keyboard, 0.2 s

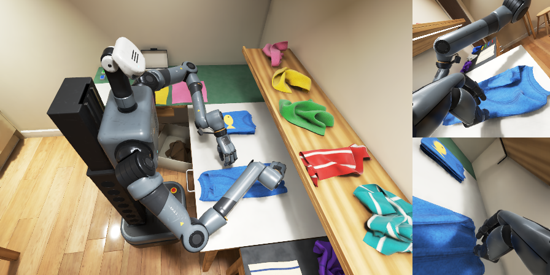R 376 851 473, 31 95 3, 45 -17 88, 14, tips 17 32 124, 25 62 125, 6 62 125, -14 62 121. L 134 834 544, 9 99 -15, -54 17 83, 19, tips 17 -29 123, 25 -64 125, 6 -64 125, -14 -64 121. Base. Camera 1721, 4 77 64, 100 -5 0

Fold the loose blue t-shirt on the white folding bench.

R> a1 r1 s5 i1 e3 j2 z16 thumb 0 -10 0 index 1 10 0 middle 0 10 0 ring -1 10 0 L> a1 f5 s7 i1 q1 j1 x1
